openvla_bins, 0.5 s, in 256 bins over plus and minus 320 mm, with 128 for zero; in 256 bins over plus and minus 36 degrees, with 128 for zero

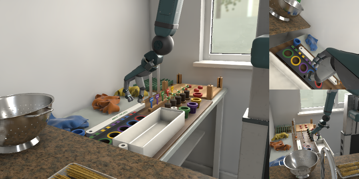R 0 36 853, 4 97 25, -85 -10 52, 26, tips 15 26 124, 21 67 125, 4 68 125. Base. Camera 427, -4 -97 -26

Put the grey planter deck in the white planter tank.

102 150 154 127 133 130 69 128 128 128 128 128 128 128 128 128 128 128 128
